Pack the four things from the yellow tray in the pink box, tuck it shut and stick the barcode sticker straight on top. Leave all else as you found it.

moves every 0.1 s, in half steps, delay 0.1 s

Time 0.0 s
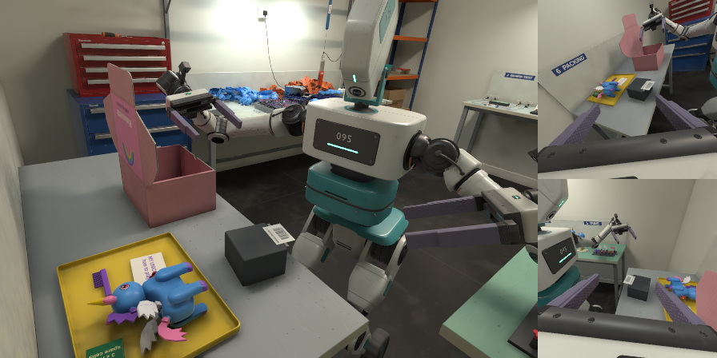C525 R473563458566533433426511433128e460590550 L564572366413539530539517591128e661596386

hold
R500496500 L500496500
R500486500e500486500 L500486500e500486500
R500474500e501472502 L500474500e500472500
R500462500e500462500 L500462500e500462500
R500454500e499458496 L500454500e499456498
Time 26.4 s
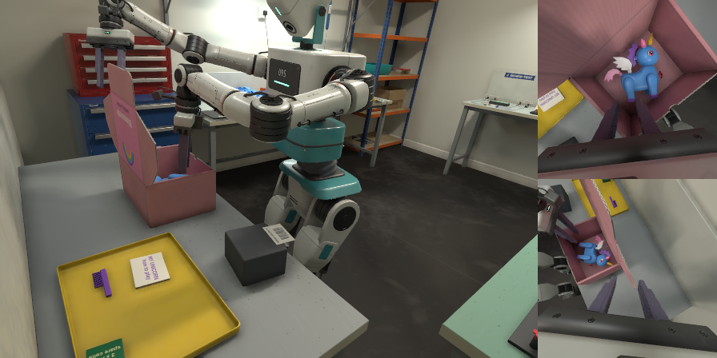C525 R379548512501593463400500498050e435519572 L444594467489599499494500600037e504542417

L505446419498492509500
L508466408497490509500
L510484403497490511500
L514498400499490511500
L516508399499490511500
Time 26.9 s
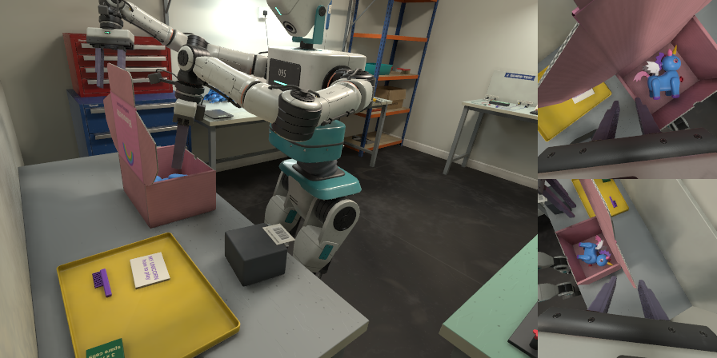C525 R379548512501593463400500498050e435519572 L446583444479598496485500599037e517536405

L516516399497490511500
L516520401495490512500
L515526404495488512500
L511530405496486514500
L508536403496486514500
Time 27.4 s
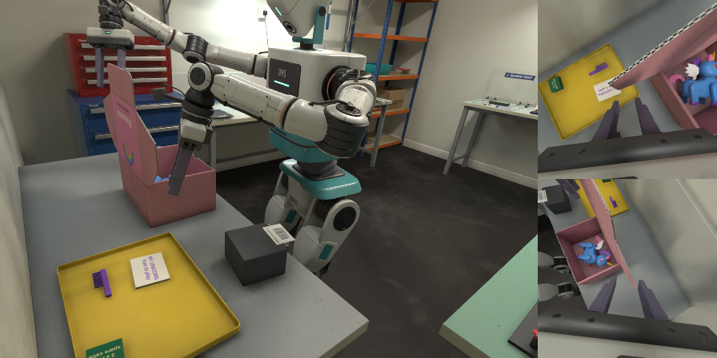C525 R379548512501593463400500498050e435519572 L450589416469595491475501597037e537540394

L503542407496484514500
L494548412494482516500
L485556421494482514500
L475566437494484514500
L471564461495486512500
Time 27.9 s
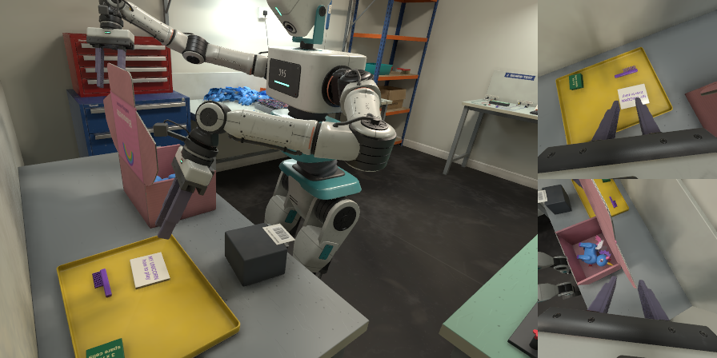C525 R379548512501593463400500498050e435519572 L448602392459589482460500591037e550545392

L477550486496490507500
L485530500
L492516502
L496508501
hold
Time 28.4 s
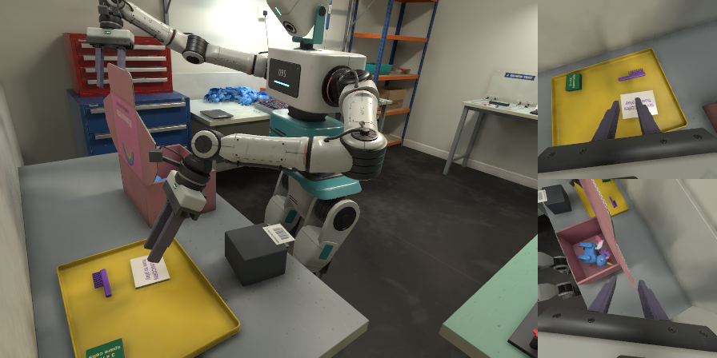C525 R379548512501593463400500498050e435519572 L444612389456587477454500589037e548550393

hold
hold
L495506506500500500540
L492512509500500500540
L489516512500500500540
L487518512500500500540
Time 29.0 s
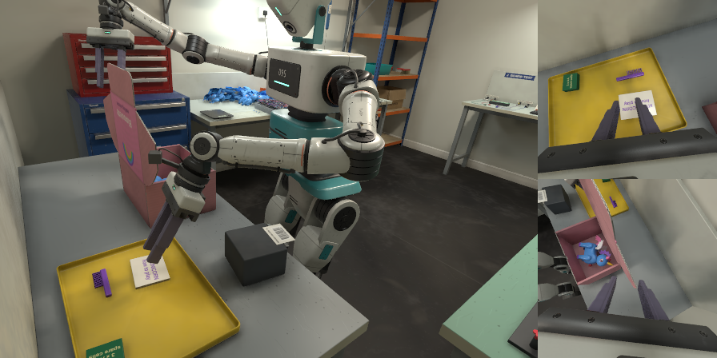C525 R379548512501593463400500498050e435519572 L443613389456587477455500589037e547551394

L486522515500498500540
L488524514500498500540
L489524512500500500540
L490524509500500500533
L493524506e495506504
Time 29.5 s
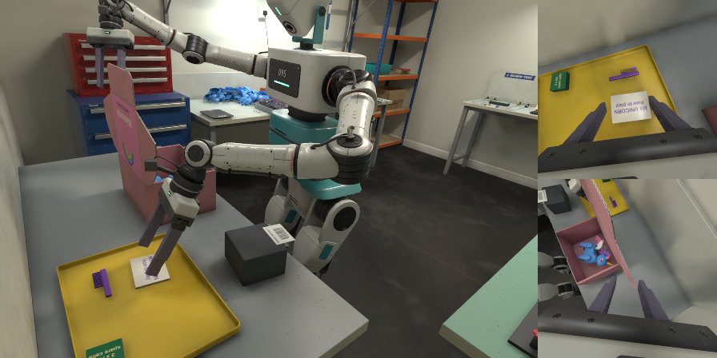C525 R379548512501593463400500498050e435519572 L440619393456587477454500589098e543554396

L496526501e497506503
L498522499e499504502
L498518501
hold
L500504500
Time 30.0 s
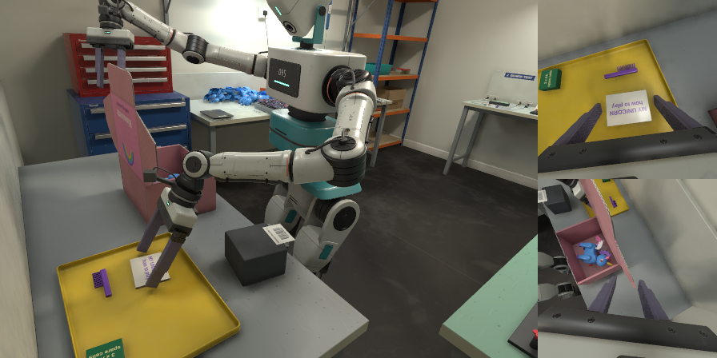C525 R379548511501593463400500498050e435519572 L438626394456587477454500589120e541556397

hold
hold
L500498500500500500476
hold
hold
hold
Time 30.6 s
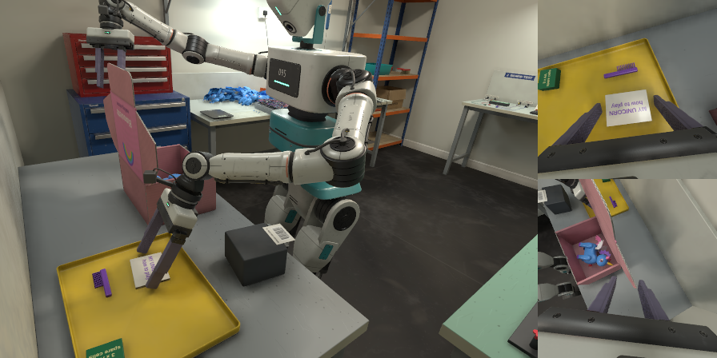C525 R379548512501593463400500498050e435519572 L438626394456587477454500589120e541556397

hold
hold
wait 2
L501490502
L503476503501502502500
L515460516501504504500
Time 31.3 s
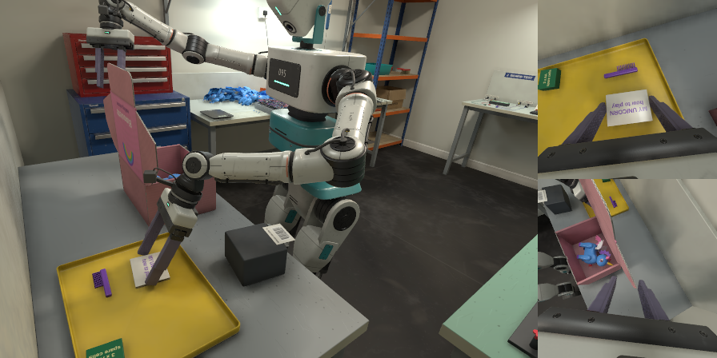C525 R379548512501593463400500498050e435519572 L438626394456587477454500589099e541556397

L528448531504508505500
L533436546504512505500
L532430557504512505500
L528428565504512505500
L523430570501512504500
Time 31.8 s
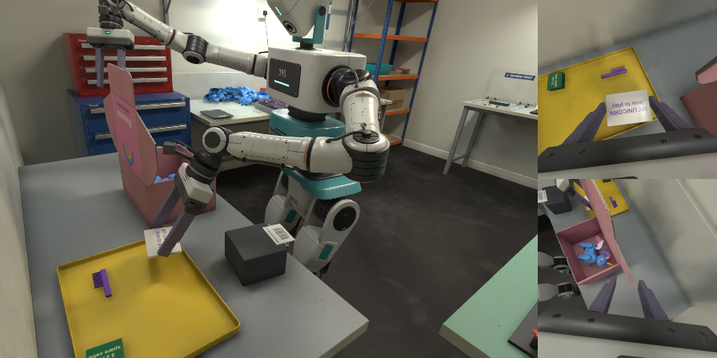C525 R379548511501593463400500498050e435519572 L444612402451585482460497592099e550550393

L514434575501512502500
L505438578500512500500
L496444585498510499500e455484503
L489452589496510499500
L482462591496510499500
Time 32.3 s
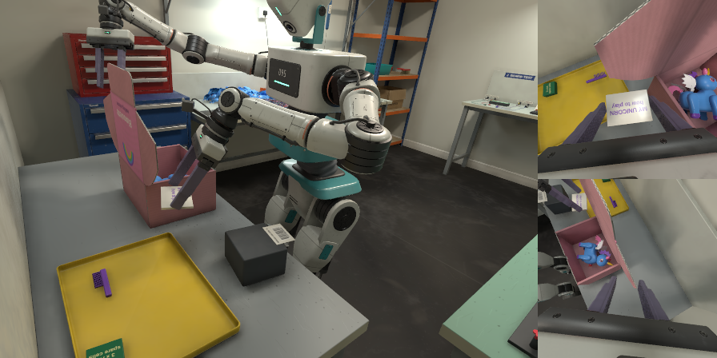C525 R379548511501593463400500498050e435519572 L448592425447584488471496596099e547546393

L478472592496510499500
L475484595495508497500
L471494597495508497500
L468502595496508499500
L468510593498508501500e424502554
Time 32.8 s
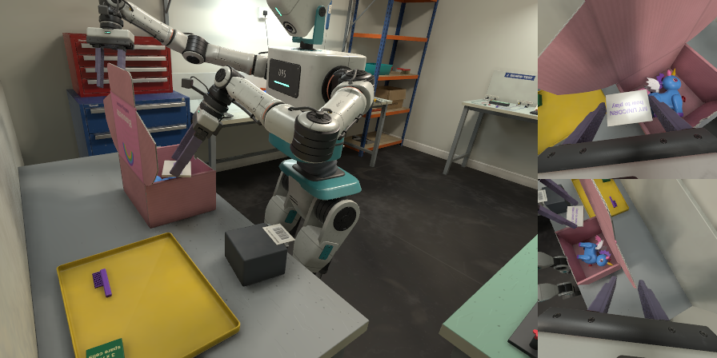C525 R379548511501593463400500498050e435519572 L443586448447584488479501598099e523545401

L470520593498508501500e430504559
L473524590498506501500e437510561
L480522571500504500500e456510547
L487518548501504502500
L493510525
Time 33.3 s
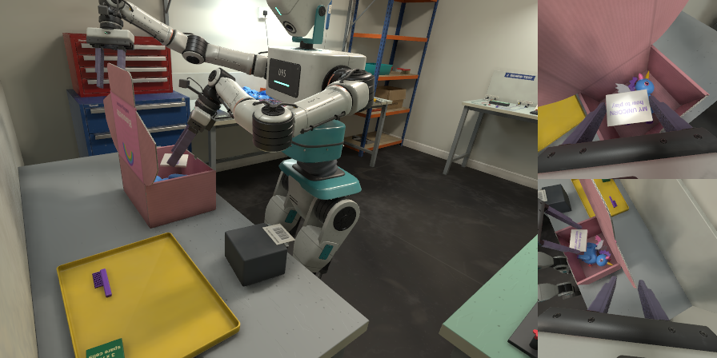C525 R378548512501593463400500498050e435519572 L434591475447584489485504599099e505547417

L497504511
L499502504
hold
L500500500
hold
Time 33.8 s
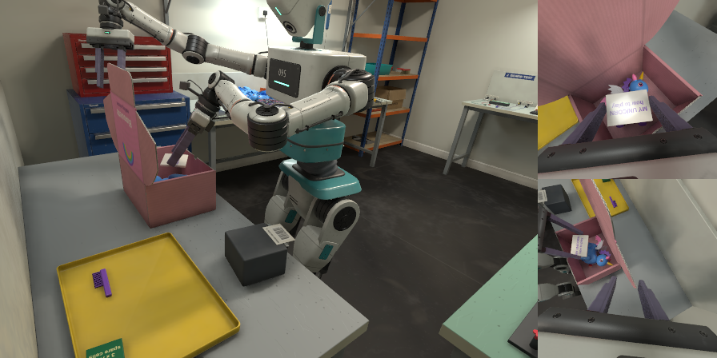C525 R379548512501593463400500498050e435519572 L433592479446583490486503599099e503548419

L500502500
L498516499
L496532499
L496544499
L496550499
L496544499
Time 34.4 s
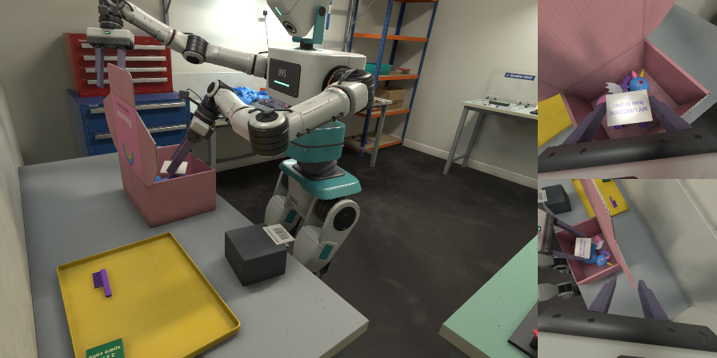C525 R379548512501593463400500498050e435519572 L433600479446584490486503599099e504551420

L498532499
L498522499
L498514501
L500506500
L500502500
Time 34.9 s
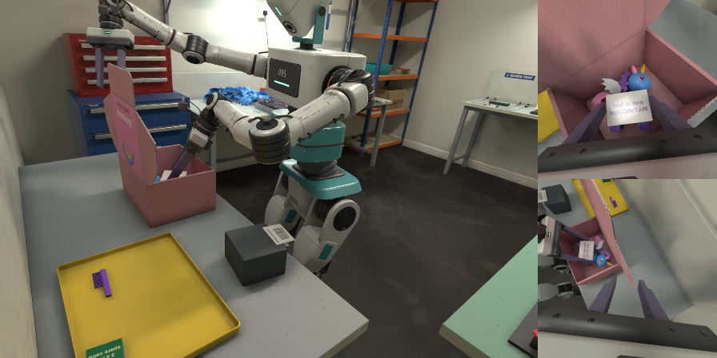C525 R379548512501593463400500498050e435519572 L432607479446584490486503599099e505555420

L500500500
hold
L500498500500500500512
hold
L500500500
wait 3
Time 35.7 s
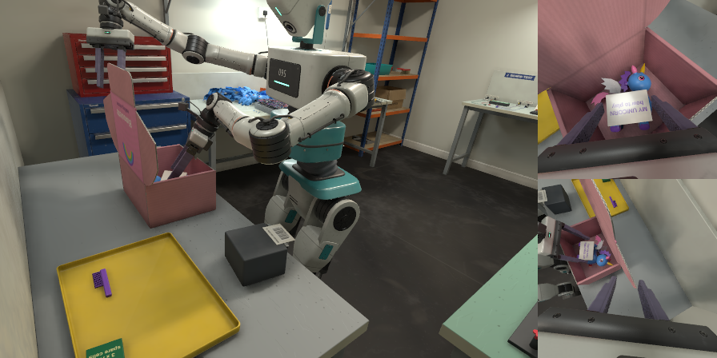C525 R379548512501593463400500498050e435519572 L432607478446583490486503599111e505555420

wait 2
L500498500
L500490500
L502480501
L505462503
L507446496
L515438473501496502500
